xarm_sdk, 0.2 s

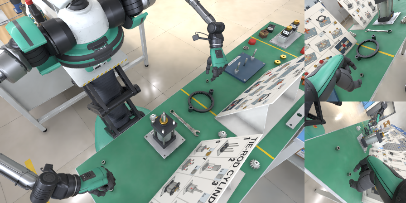R 504 -285 37, 36 4 -93, -10 99 0, 14, tips 15 26 124, 16 68 125, 6 43 74, -10 40 66, -21 39 59. L 407 388 44, -6 -12 -99, -89 45 0, 21, tips 15 -21 124, 15 -72 125, 6 -43 73, -10 -40 66, -21 -39 59. Base. Camera 756 -223 733, -50 34 -80, 65 76 -8
right.set_servo_cartesian([503.6, -284.7, 37.3, 179.8, 21.1, -174.3])
right.set_gripper_position(128)
right.move_thumb(15.3, 26.0, 123.9)
right.move_index(15.6, 67.6, 125.0)
right.move_middle(6.5, 43.3, 74.1)
right.move_ring(-9.8, 40.1, 66.1)
right.move_little(-21.3, 38.8, 59.5)
left.set_servo_cartesian([406.5, 388.5, 44.4, 179.8, -7.7, -116.6])
left.set_gripper_position(189)
left.move_thumb(15.2, -21.3, 124.1)
left.move_index(14.8, -72.3, 124.9)
left.move_middle(6.1, -43.1, 73.4)
left.move_ring(-9.8, -39.8, 65.7)
left.move_little(-21.4, -38.9, 59.2)
base.move(0.0, 0.0, 0.0)

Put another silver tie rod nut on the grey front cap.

right.set_servo_cartesian([503.6, -281.1, 32.7, 180.1, 21.1, -186.2])
right.set_gripper_position(61)
right.move_thumb(16.4, 37.0, 120.3)
right.move_index(17.1, 56.7, 121.4)
right.move_middle(6.4, 43.3, 73.3)
right.move_ring(-9.8, 40.2, 64.5)
right.move_little(-21.2, 38.6, 59.2)
left.set_servo_cartesian([406.5, 388.5, 44.5, 179.8, -7.7, -116.6])
left.set_gripper_position(188)
left.move_thumb(15.3, -21.8, 124.1)
left.move_index(14.7, -71.8, 124.8)
left.move_middle(6.0, -43.3, 73.0)
left.move_ring(-9.8, -39.8, 65.8)
left.move_little(-21.0, -38.9, 58.9)
